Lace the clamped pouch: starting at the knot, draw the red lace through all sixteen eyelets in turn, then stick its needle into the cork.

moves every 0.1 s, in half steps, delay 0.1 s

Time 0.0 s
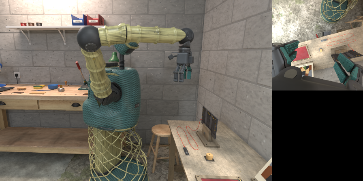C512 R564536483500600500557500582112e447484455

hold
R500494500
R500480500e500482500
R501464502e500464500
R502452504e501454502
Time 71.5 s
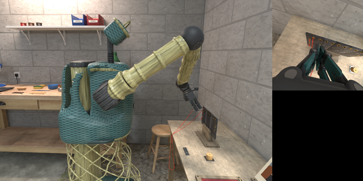C512 R618601560557582497494500400003e566482467

hold
R499500498
hold
hold
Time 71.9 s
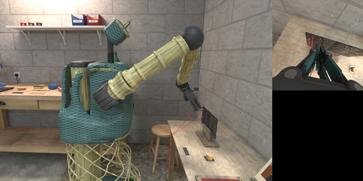C512 R618601560557582497494500400003e566482467

hold
hold
hold
hold
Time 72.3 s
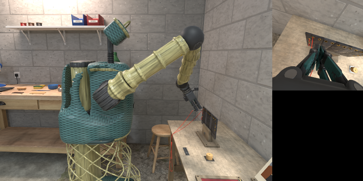C512 R618601560557582497494500400003e566482467

hold
hold
hold
hold
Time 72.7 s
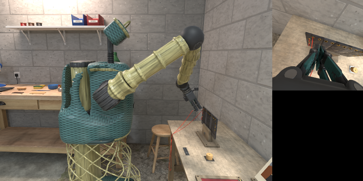C512 R618601560557582497494500400003e566482467

hold
hold
hold
hold
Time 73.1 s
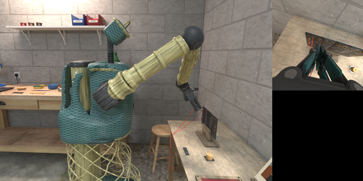C512 R618601560557582497494500400003e566482467

hold
hold
hold
hold
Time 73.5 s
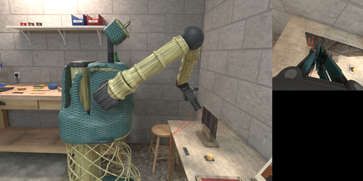C512 R618601560557582497494500400003e566482467

hold
hold
hold
R500498500
R504498503
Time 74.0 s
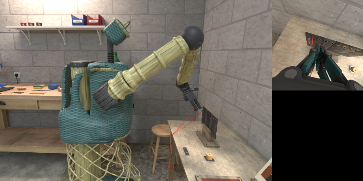C512 R618601560557582497494500400003e566482467

R509498505
R511498504
R511498504
R510498502501500497500
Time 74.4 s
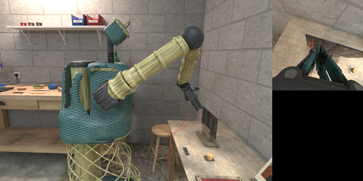C512 R620600561557582497494500400003e566483468

R511500499500500496500
R511502499499500494500
R512502501499500489500
R511502499500500482500e503502514
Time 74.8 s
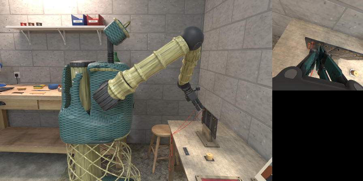C512 R623601561562579496494500400003e566482470

R511504499499500480500
R511504499498500479500
R511502499498500477500
R509502500499500476500
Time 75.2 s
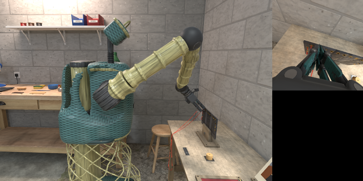C512 R626601561574568496494500400003e567483475

R504502500
hold
hold
hold
R500500500500500500512
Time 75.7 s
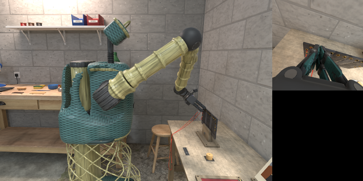C512 R626602561578563496494500400003e567483477

hold
hold
hold
R494498501499500503500
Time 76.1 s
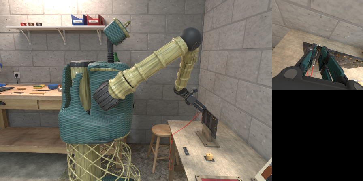C512 R626602561578563496494500400018e567483477

R483496502500500509500
R470502501501500520500e497498479
R457514503501500530500e501504470
R456526501501500535500e505510473
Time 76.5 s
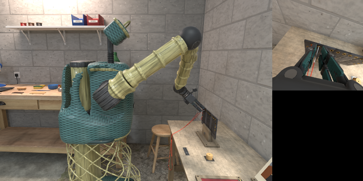C512 R621602561570571496494500400018e566482473

R462530503502500532500e511516477
R474532502502500526500e514522484
R494530501e513522496
R504522500500500504500
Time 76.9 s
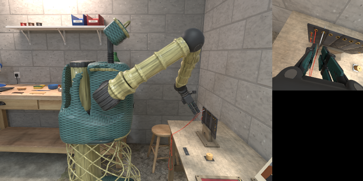C512 R614609561554584497494500400018e569486470

hold
hold
hold
R500500500
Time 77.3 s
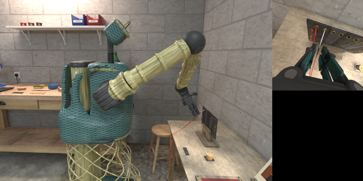C512 R615611561553584497494500400018e569487470

R500502500
R500502500501502502500
R500500500501502502482
R500500500
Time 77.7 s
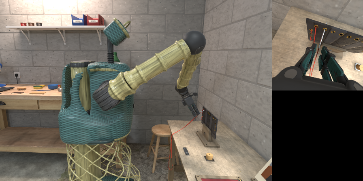C512 R615611561553585497493500400013e570487470

hold
hold
R500494500500500509500
R502482499502500526500e504508467
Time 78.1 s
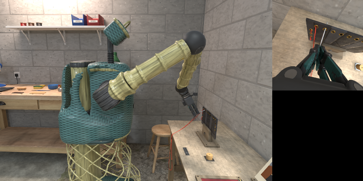C512 R615611561550586496493500400003e569487469

R508472498502500537500e510522448
R515470499503498543500e517538447
R524472499502498541500e521548456
R533476499502500537500
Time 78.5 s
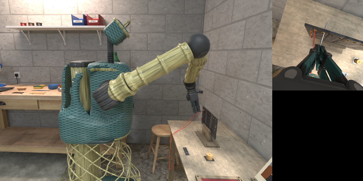C512 R618604561523597498494500400003e573495459

R535484499502500532500
R532492498502500523500
R523496498502500513500
R513498498500500504500
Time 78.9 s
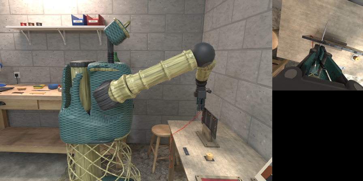C512 R625602560505600500494500400003e577503457

hold
hold
R500500500500500500512
hold
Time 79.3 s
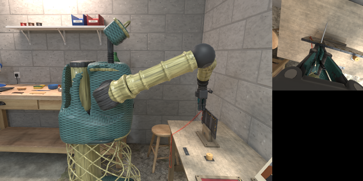C512 R625602560504600500494500400007e577503457

hold
hold
R498488501
R492466502
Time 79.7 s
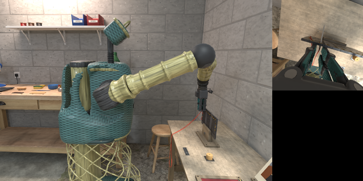C512 R625601560504600500494500400018e577503457

R503454501499500498500e491484495
R530458499500500496500
R563476496499500494500
R585492496498500492500
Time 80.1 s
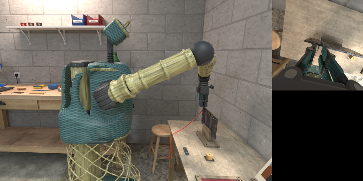C512 R632593560507600500494500400018e575500457

R575510499500500491500e514522520
R545530500501500493500e514526511
R513542500500500496500e510520506
R496542500e506514504
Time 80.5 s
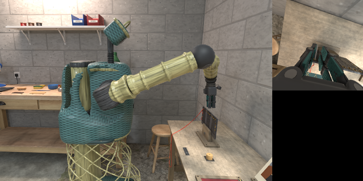C512 R642598560511599500494500400018e578505460

R491532500e504510500
Re502504499
R498502501
hold
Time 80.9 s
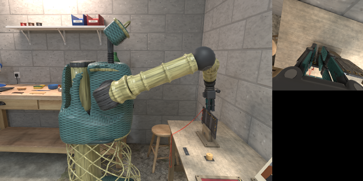C512 R641602559512599500494500400018e579506461

hold
hold
R496502500499500498490
R493502499
hold
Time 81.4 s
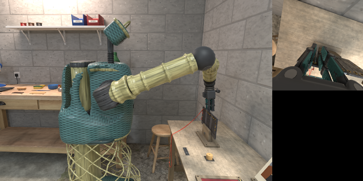C512 R641603560513599499494500400007e578506461

R497498499500500500494
hold
hold
hold
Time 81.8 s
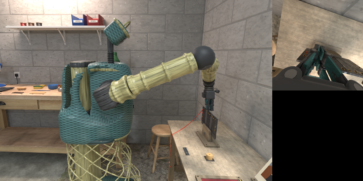C512 R640603559513599499494500400003e578505460

R500500500
R504500500499500494500
R511500499498500483500
R524502499499500476500e492480506
R538502497497506470500e492478515
